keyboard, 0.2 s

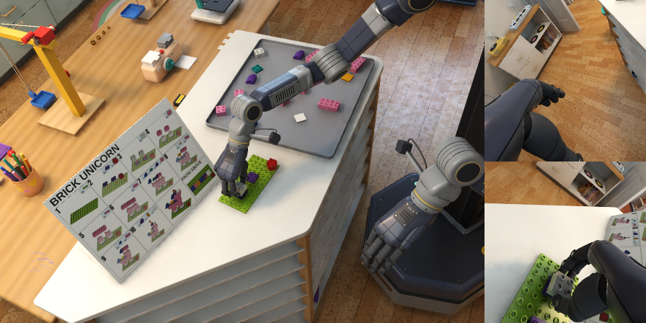R -161 1099 789, 0 100 -1, -55 0 -83, 26, tips 14 26 124, 23 67 125, 6 68 125, -10 43 56, -22 42 51. L 181 903 475, 0 100 0, 87 0 50, 96, tips 15 12 123, 21 -106 124, 4 -106 125, -13 -107 122, -28 -104 102. Base. Camera 1139, -11 78 62, 99 14 0

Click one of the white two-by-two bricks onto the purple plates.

R> d1 f1 s1 x15
